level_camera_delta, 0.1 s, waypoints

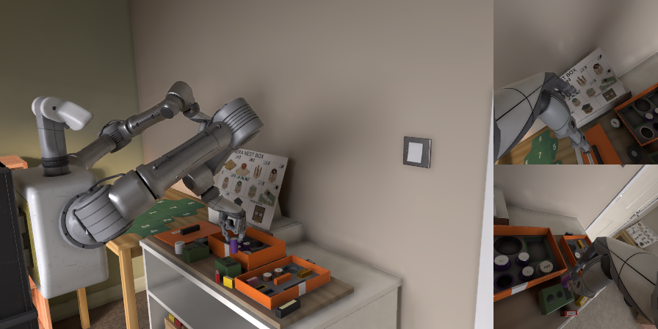R -63 524 1309, 0 100 0, 97 0 -23, 8, tips 16 33 134, 16 68 136, 7 47 70, -11 45 62. L -146 277 1597, 0 100 0, -79 0 -61, 104, tips 9 10 133, 25 -112 135, 6 -113 135, -11 -113 131. Base. Camera 665, -1 21 98, 100 4 0

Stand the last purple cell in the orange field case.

R492494548500496500492t501517495i502483495m500501498r500500500 L500500500500500500500 B500500500
